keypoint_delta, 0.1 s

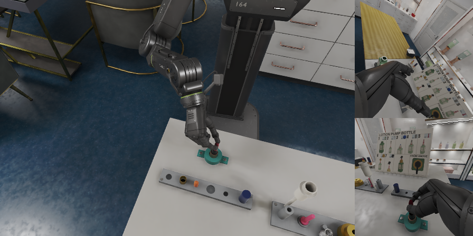R 102 554 313, 62 74 -26, -38 -1 -92, 0, tips 13 30 104, 14 50 105, 6 37 55, -9 36 49, -18 35 44. L 394 234 276, -67 32 -67, -74 -36 57, 81, tips 13 10 103, 18 -89 104, 3 -89 105, -11 -90 102, -24 -88 86. Base. Camera 640, 0 81 58, 100 0 0

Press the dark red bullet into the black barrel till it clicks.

R499500502501500506498500498t501504499i500496499m500500500r500500500l500500500 L500500500500500500500500500 B500500500
